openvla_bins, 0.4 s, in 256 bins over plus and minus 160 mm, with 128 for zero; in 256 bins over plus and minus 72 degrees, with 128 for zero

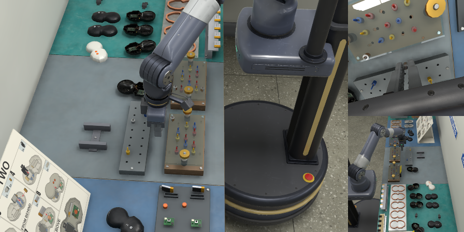R -44 40 1342, -1 68 74, -8 73 -68, 10. Base. Camera 1902, 0 -67 -74

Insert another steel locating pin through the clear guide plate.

150 152 108 128 128 128 1 128 128 128
